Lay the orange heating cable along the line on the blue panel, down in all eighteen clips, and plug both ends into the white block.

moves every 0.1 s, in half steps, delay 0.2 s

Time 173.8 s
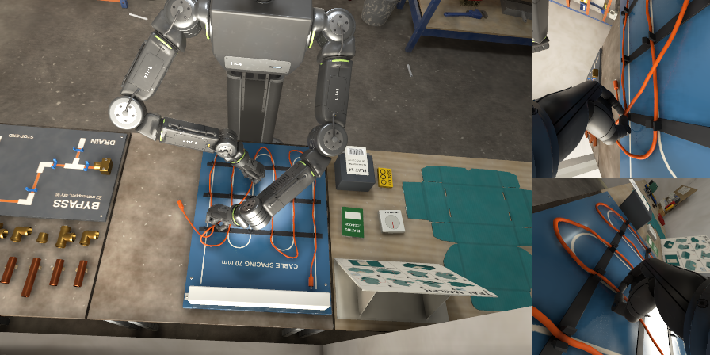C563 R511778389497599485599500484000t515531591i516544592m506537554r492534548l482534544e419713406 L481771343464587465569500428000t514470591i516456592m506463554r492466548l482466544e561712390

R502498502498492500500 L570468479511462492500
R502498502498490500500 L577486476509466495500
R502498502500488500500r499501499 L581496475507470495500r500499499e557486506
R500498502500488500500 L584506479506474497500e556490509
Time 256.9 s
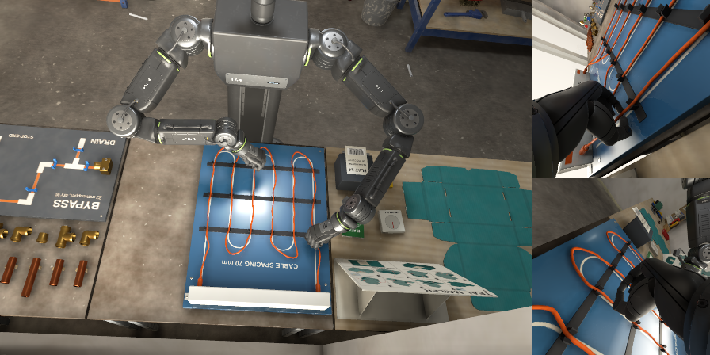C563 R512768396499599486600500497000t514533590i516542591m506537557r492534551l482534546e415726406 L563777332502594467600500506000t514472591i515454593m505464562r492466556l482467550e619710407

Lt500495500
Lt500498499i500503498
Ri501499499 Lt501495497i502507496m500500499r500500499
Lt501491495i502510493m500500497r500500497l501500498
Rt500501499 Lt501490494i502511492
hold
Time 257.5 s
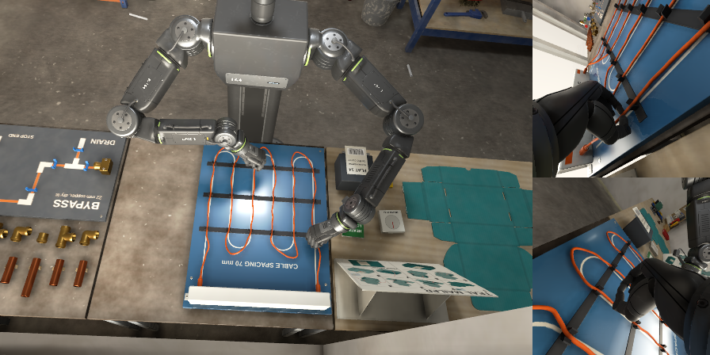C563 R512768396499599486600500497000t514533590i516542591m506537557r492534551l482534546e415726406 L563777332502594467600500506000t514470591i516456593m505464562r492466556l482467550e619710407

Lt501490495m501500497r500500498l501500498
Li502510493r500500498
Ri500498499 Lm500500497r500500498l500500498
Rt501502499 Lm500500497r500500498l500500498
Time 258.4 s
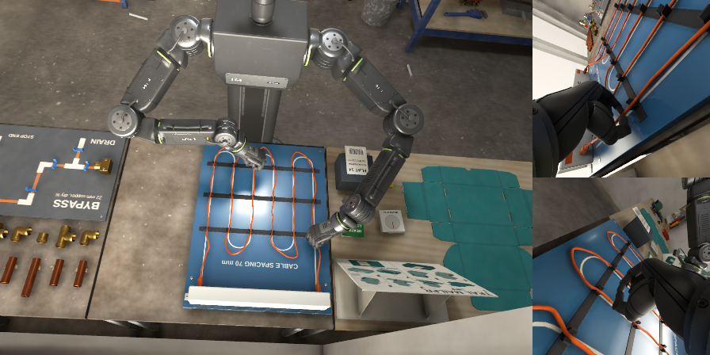C563 R512768396499599486600500497000t515533590i517542591m506537557r492534551l482534546e415726406 L563777332502594466600500506000t515470591i516456592m506464554r492466550l482467545e619710407

R500532502 L496506503482500498500m500499499l500499499e507498507
R500524502 L499502504476500499500r499499499
R498518502 L501502504473500497500
R498514502 L501502504471500498500
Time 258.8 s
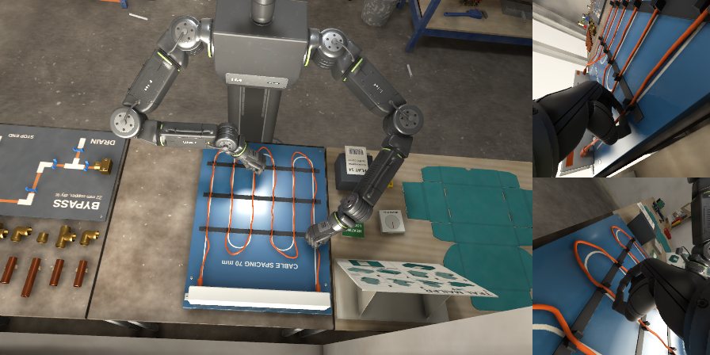C563 R513774396499599486600500498000t515533590i517542591m506537557r492534551l482534546e416729408 L562778332502592460600500506000t515470590i516456592m506463553r492466548l482466543e619710408

R500512502 L501502504471498498500r500499499
R504508501 L501502504471498498500i502510494
R506504501t500505498i500495497 L503502504473498497500
Rt501509496i501492495m500500498r500501499l500500499 L503502504476498499500
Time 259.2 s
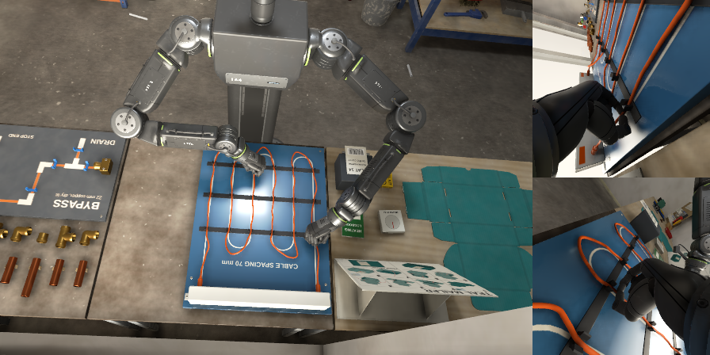C563 R512778396499599486600500497000t515533590i517542591m506537557r492534551l482534546e416730409 L562778332504584445600500506000t515470590i516456592m506462552r491465547l482465543e622710411

Rr500501498l500501498 L501502504482498500500
Rm500500497
Rr499500498l501501498
R500500500m500500498r499501498l500501498
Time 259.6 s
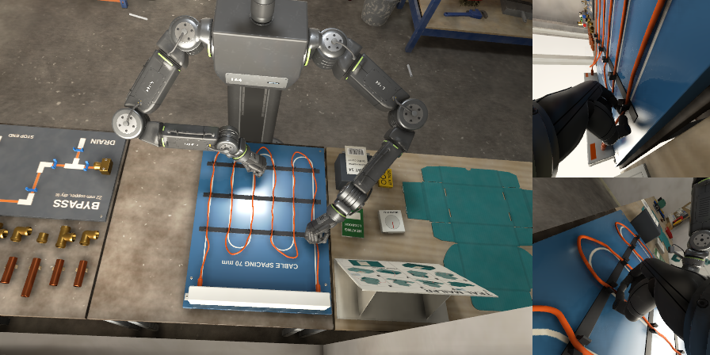C563 R513778396499599486600500497000t514533590i516541591m506537556r492535550l482534546e417731408 L563778332505575434600500507000t515470590i516456592m506462552r492464547l482465542e623710414

Rm500501498
hold
hold
hold
hold
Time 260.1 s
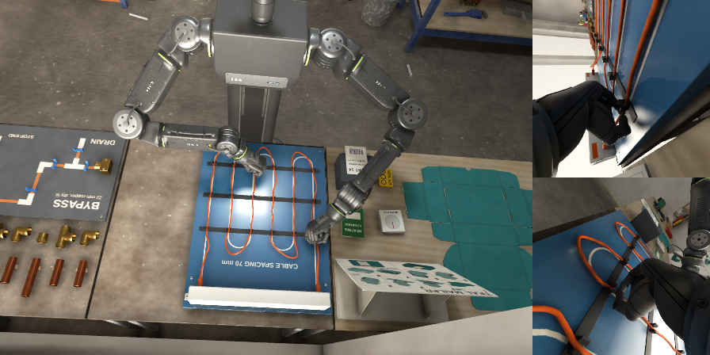C563 R513778396499599486600500497000t514533590i516541591m506538553r491536547l481535543e417731408 L563778332505574432600501508000t515470590i516456592m506462552r492464547l482465542e624710414

hold
Rt501506496i501495496m500500501 Lt501492497i502508495m500500501r500500501l500500501
Rt501499499i500504499m500498503r500498502l501498502 Lt500499499i500499498m500501504r500502502l500500502
Rt500490501i498514501m500499508r500498507l501498505 Lt500507500i499489499m500503506r500501505l501502506
Rt500486502i498517501m499500507r500499505l501498506 Lt499511501i498485499m500501508r500501507l500501504
Rt499488502i497513501m499500505r500500503 Lt499512502i498485500r500501506
R498500502t499491500m500500503r500500502l500500503 Lt500510501i499490500m500499504l500500501
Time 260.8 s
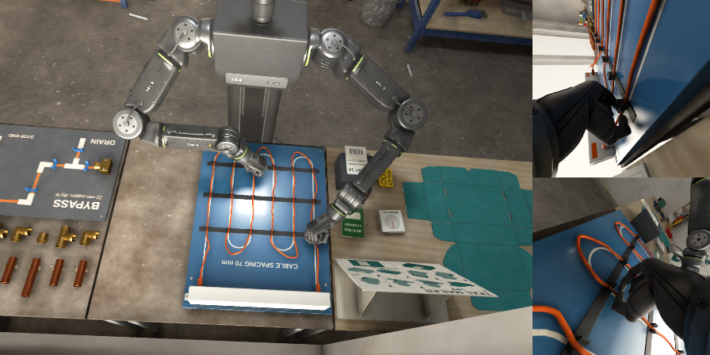C563 R513778396499599486600500497001t515529590i516549591m506536558r491534551l482533546e417731408 L563778332505574433600500508001t514472590i515451591m506464557r492466550l482467546e624710414

Rt499494500i499502500 Li500497500r500500502l500500501
Rt500498499r500500502l500500501 Li500501501
R498496500t500501500m500500501 L498496500t501502500l500500501
R498488502r500500501 L498488500t501501500l500500501
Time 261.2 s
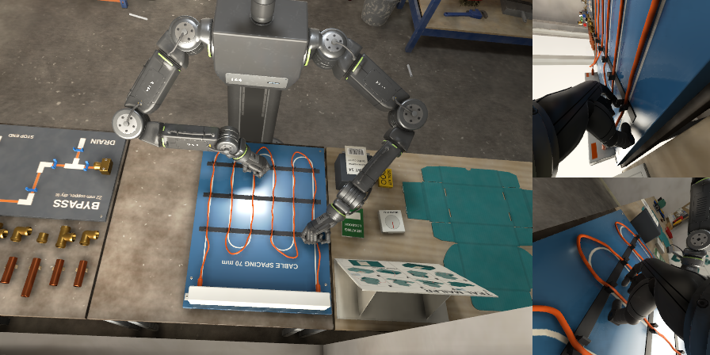C563 R513778396499599486600500497016t514518590i514559591m505537562r491534554l482533550e417731408 L563778332505574433600500508018t513482591i514439591m506463562r492466555l482467548e624710414

R500478502 L498478498i500501500l501501502
R500468502 L497466496t500495499i501504498m500500499r500500499l501500501
R500458502e498476484 L497456496t500491498i501507497m500500497r500500497l501500498
R498448502 L499446496t499499500i500500499m500500501r500501500l500500501
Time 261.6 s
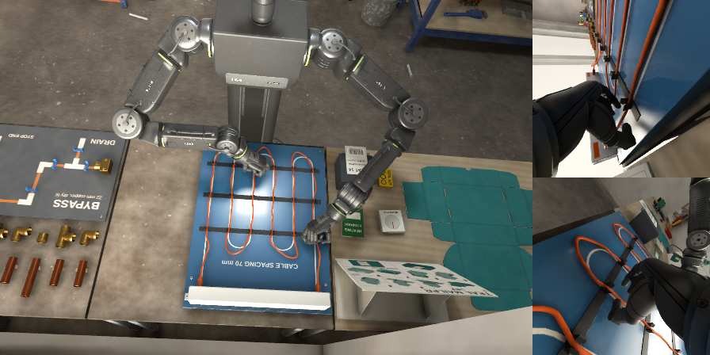C563 R513776396499599486600500497015t514520590i514559591m505537562r491534555l482533550e416730408 L563776331505574433600500508018t514484591i514441592m506463562r492466555l482467549e624710414

R488436498 L501436504500502500500t500500501i500497501r500500501l500500501
R466426488496500501500 L506426513504504499500i499496502e518462514
R439426478492500499500 L509426525508504499500
R415434471488498500500 L514434532512506500500
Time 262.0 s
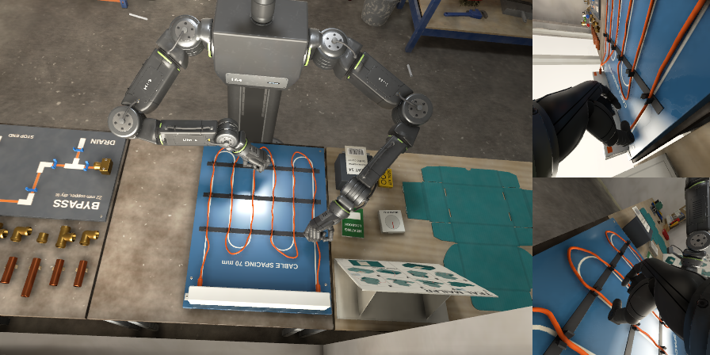C563 R512767395499599486600500497015t514520590i514559591m505537562r491534555l482533550e416726405 L563767331505574433600500507014t514480590i514442591m506464562r492466555l482467550e625706415

R399454465488498500500 L517450540514508500500
R388474460486498500500 L522468543516508502500
R385484457486498500500 L522476543516508502500
R385482457486498502500 L522474543518508502500
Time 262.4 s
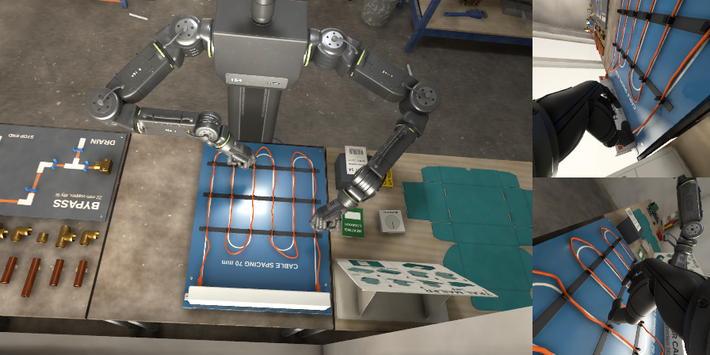C563 R498756389500598480600500498015t514520590i514559591m505537562r491534555l482533550e404715410 L566756337502578438600500503014t514480591i514441592m506463563r492466556l482467550e629700420

R387474456486498502500 L522466543518510500500
R390466458486498502500 L524460543516510500500
R398462463486498500500 L521458540514508500500
R409464468488498502500 L519462534514506498500
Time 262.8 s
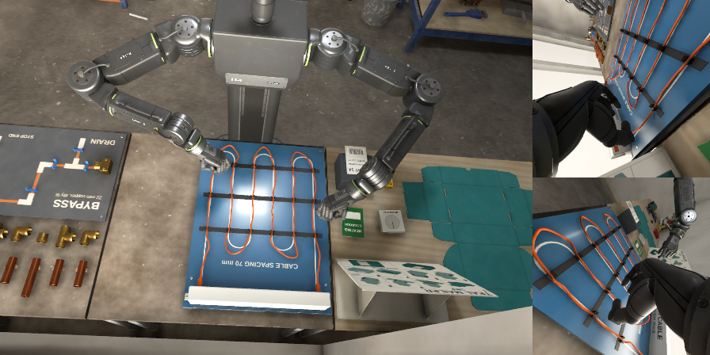C563 R478753381500596471600500500015t514520590i514559591m505537562r491534555l482533550e391707425 L570751345499584447600500498014t514480591i514441592m506463563r492466556l482467550e632698425

R426472474490500501500 L516468528512504498500
R443480479492500501500 L511476521510504499500
R464486487 L508484515
R481492494
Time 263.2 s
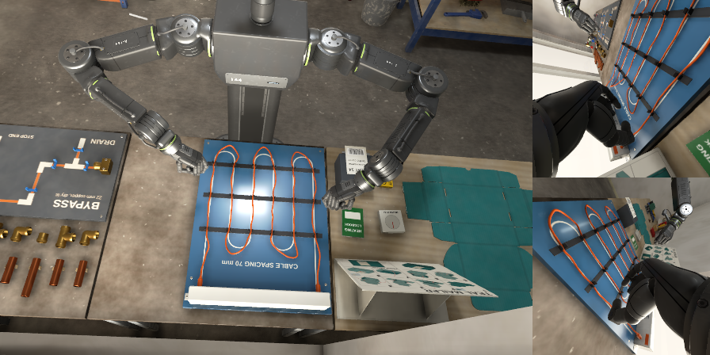C563 R462747375500594465600500501015t514520590i514559591m505537562r491534555l482533550e385700437 L573745350497588453600500494014t514480591i514441592m506463563r492466556l482467550e635696430

hold
hold
hold
hold
